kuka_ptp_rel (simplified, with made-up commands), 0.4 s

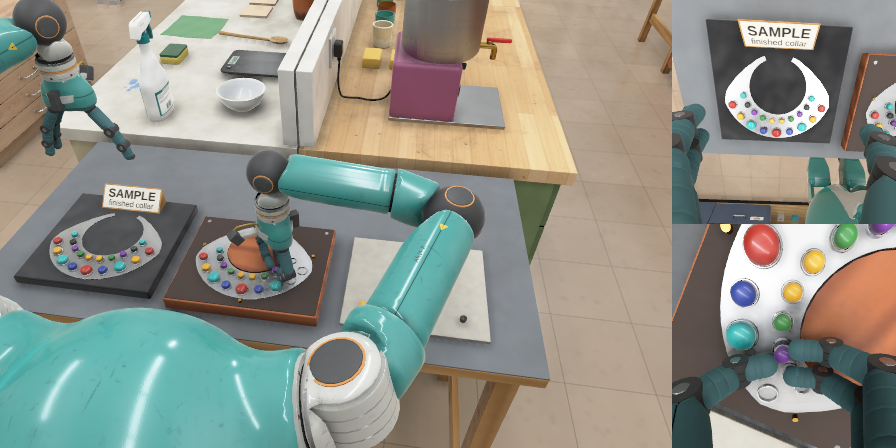R joints 111 52 -68 115 95 -93 52, 427 -59 39, 0 0 -100, 80 60 0, 5, tips 0 -13 129, 12 11 130, -12 7 130. L joints 142 84 -88 92 -65 105 -50, 500 304 231, 0 0 -100, 0 -100 0, 126, tips 0 75 145, 12 -74 147, -12 -74 147. Torso joints 373. Base. Camera -206 -265 757, 73 11 -67, 15 -99 0

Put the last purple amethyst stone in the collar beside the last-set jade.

R: PTP_REL {A1 -0.34, A2 -0.09, A3 -0.21, A4 0.08, A5 -0.43, A6 0.24, A7 0.04}
R: GRIP(3.7)
